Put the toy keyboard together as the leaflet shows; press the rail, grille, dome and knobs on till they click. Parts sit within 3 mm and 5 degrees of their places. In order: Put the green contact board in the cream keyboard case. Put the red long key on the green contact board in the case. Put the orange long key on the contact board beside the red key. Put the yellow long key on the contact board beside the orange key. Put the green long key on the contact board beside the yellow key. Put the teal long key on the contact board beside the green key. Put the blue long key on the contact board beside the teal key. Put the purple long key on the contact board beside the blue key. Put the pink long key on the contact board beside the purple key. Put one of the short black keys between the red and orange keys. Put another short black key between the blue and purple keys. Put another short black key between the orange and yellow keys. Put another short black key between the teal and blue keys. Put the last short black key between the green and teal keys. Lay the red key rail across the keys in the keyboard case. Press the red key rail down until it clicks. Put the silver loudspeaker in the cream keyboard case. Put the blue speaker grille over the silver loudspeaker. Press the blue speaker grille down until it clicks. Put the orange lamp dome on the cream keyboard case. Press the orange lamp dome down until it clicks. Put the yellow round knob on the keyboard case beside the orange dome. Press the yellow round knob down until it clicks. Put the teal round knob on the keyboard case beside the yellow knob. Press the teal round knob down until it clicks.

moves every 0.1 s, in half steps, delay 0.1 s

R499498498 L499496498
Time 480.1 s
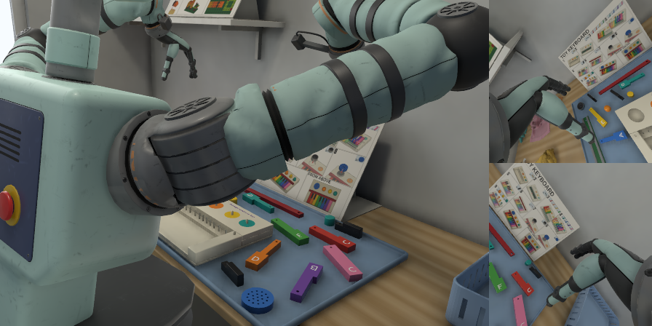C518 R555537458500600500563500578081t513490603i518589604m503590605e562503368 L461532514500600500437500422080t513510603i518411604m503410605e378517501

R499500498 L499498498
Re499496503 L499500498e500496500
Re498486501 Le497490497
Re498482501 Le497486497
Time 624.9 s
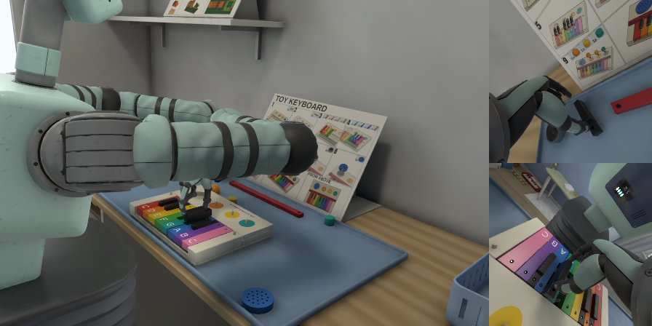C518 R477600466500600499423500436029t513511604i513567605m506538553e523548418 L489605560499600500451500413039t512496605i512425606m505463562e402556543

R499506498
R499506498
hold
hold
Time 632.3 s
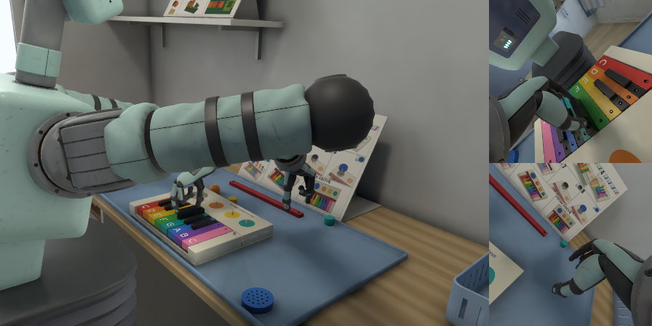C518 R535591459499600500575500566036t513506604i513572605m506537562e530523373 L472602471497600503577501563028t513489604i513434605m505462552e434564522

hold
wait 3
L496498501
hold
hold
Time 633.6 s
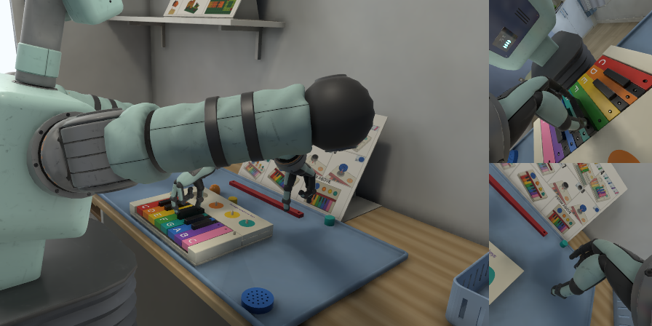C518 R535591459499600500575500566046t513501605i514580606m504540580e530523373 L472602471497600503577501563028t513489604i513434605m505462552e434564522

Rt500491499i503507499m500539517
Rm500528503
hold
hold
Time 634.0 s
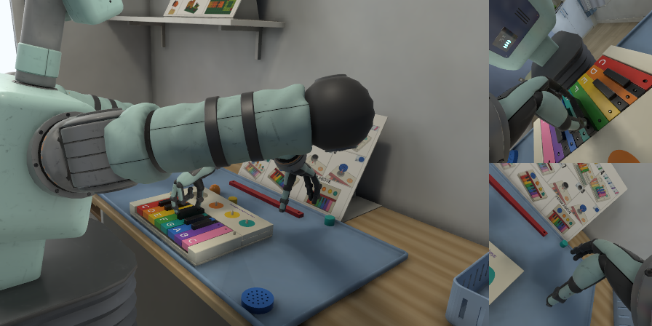C518 R535591459499600500575500566081t513489603i518589604m504583606e530523373 L472602471497600503577501563028t513489604i513434605m505462552e434564522

hold
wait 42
L497502499502500499500
L497506499504500501500
L497508497505500502500
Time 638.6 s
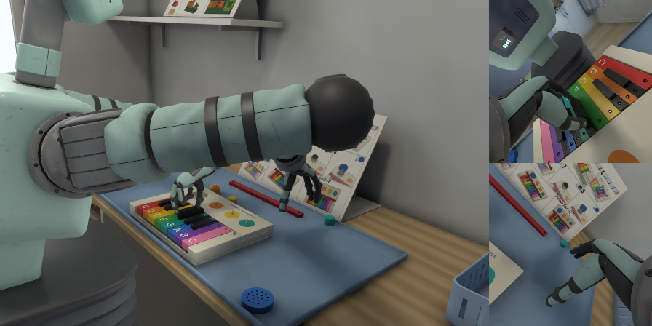C518 R535591459499600500575500566081t513489603i518589604m503589605e530523373 L472603471497600504577500563028t513489604i513434605m505462552e434564522

L497508497t500487498i501513498
L497504499502500499500t500495500i500504500
Lt500501500i500499500
Lt500501500i500499500
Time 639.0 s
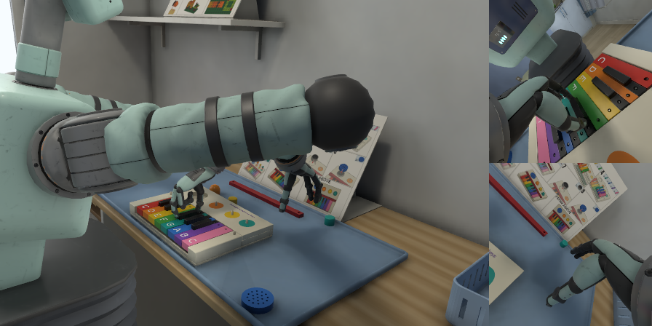C518 R535591459499600500575500566081t513489603i518589604m503589605e530523373 L472605471495600506577500563029t512490604i513434605m505462552e435565521

Lt500502500i500498500
Lt500502500i500498500
Lt500504500i500496500
Lt500503500
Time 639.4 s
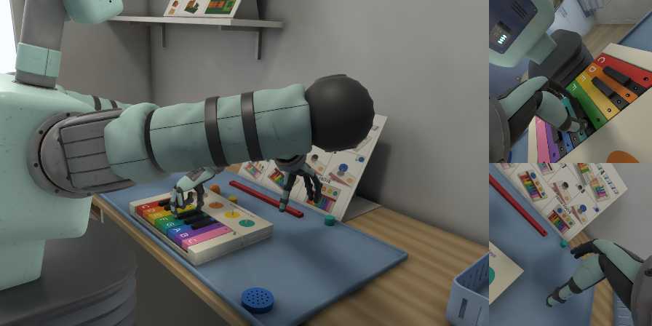C518 R535591459499600500575500566081t513489603i518589604m503589605e530523373 L472605471496600506577499563032t512492604i513431605m505462552e435565521

Lt500501500m500501504
Lm500500505
Lm500500506
Lm500500505
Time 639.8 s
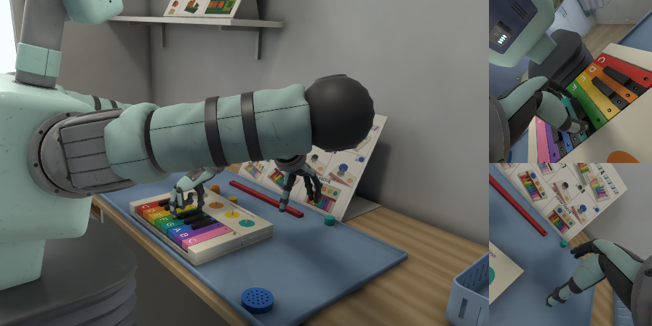C518 R535591459499600500575500566081t513489603i518589604m503589605e530523373 L472605471496600506577499563036t512494604i513428605m505463555e435565521

Lm500500504
Lm500501504
hold
L496490501
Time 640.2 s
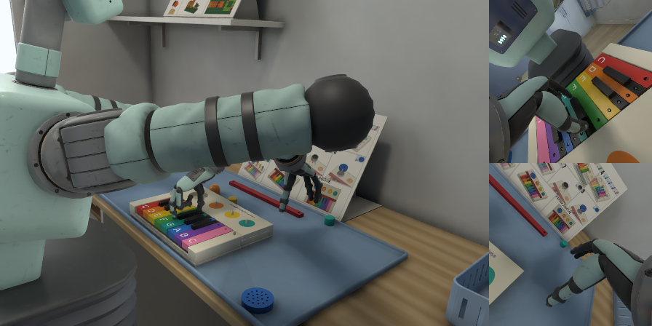C518 R535591459499600500575500566081t513489603i518589604m503589605e530523373 L472605471496600506577499563036t512494604i513428605m505463561e435565521

L497480503
L498470511503492497500
R494498502t500507501i500494501m500497500 L497464528508482491500
R489498518t500513501i500489501m500491500 L495470561514464485500e455492543
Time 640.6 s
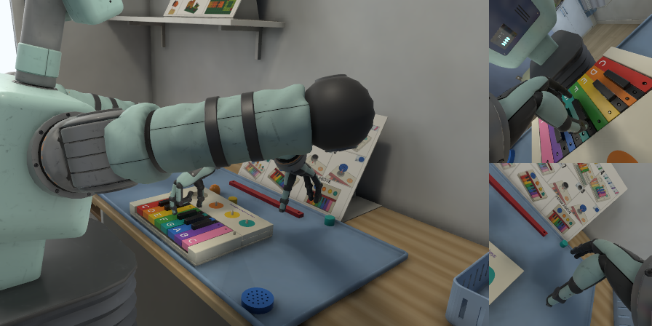C518 R535591459499600500575500566081t513489603i518589604m503589605e530523373 L472601472497600507576498565035t512494604i513428605m505464562e434562522

R486500539t500516501i500485501m500487500 L493480591521448480500
R480504564t500513500i500488500m500487500 L494488606527440480500
R473506581t500513500i500488500m500488500 L496490607528438484500
R471508590t500514500i500488500m500488500 L497490604524438490500
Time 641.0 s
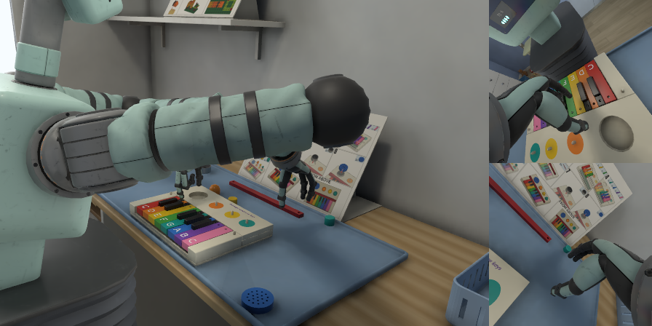C518 R533592467499600500575500566059t513504604i518575605m503578605e531524382 L472597490505597523547478586035t512494604i513428605m505464562e421559533

R470508593t500508500i500488500m500488500 L499490604521436493500
R470506593t500505500i500495500m500489500 L500492606517436494500e455490522
R470506593t500503500i500496500m500495500 L501494608511436496500e459496516
R470508593m500497500 L501496608504436499500e465496514
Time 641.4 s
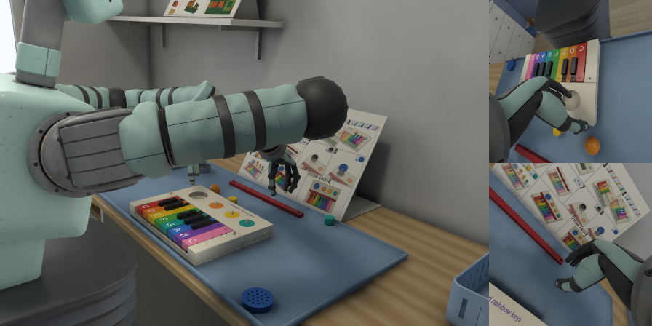C518 R527594488499600500575501566035t513515604i518562605m503564605e528528403 L472595514495592538500462592035t512494604i513428605m505464562e409556541

R470508593t500501500i500497500e459520592 L501498608497436497500e470498510
R470508593t500506499i500494499m500497500 L499502610491436492500e469506508
R470508593t500501500i500499500m500499500 L498500613487436487500
R473520583i500501500 L498504611483436480500
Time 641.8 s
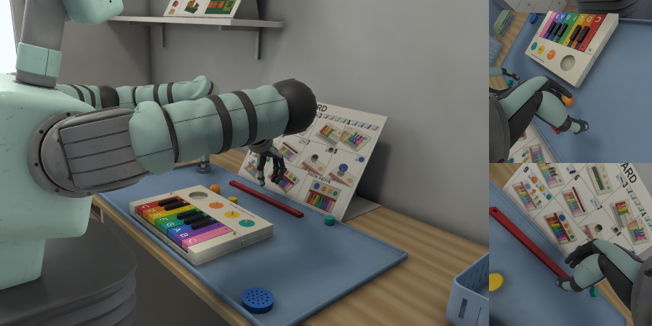C518 R521597509499600499575501566029t513518604i518559605m504561605e520531423 L472596539480593529455464582035t512494604i513428605m505464562e400555543

R478528571 L497506609481436475500
R487532542 L496508607481438470500
R496532512 L496510601485442467500
R499518498 L497516571492458475500
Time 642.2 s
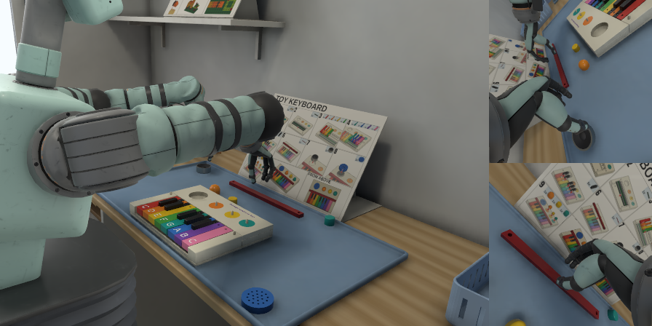C518 R516603524499600499575501566029t513519604i518560605m504560605e509540436 L471598563488599506417486554035t512494604i513428605m505464562e393558544

R501504496 L498522539497474484500
L501514515499488492500
L500502500
hold
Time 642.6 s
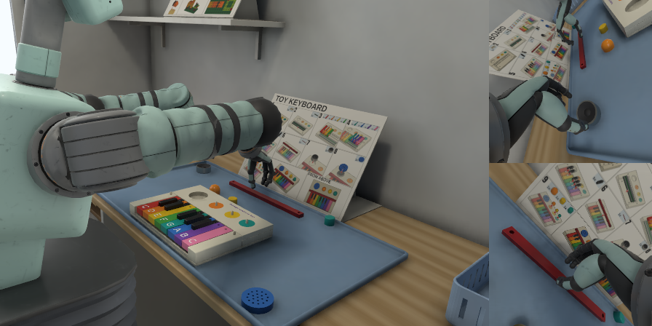C518 R516606524500600500575500566029t513519604i518560605m504560605e509542437 L471602574500600500406500534035t512494604i513428605m505464562e390562544

hold
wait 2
R501496496 L501496496
R502496493 L502496493
L502496493
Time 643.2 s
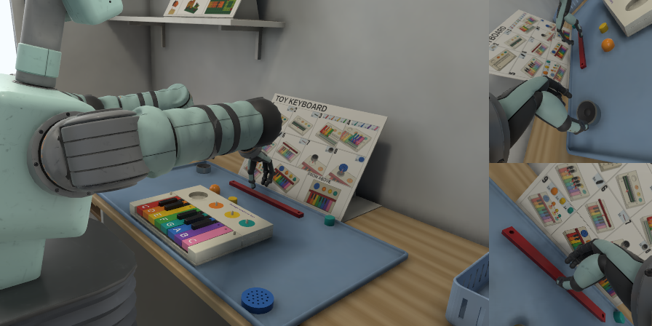C518 R516606524500600500575500566029t513519604i518560605m504560605e509542436 L471602574500600500406500534035t512494604i513428605m505464562e390563544

R501496496
hold
hold
R499512496499500498500
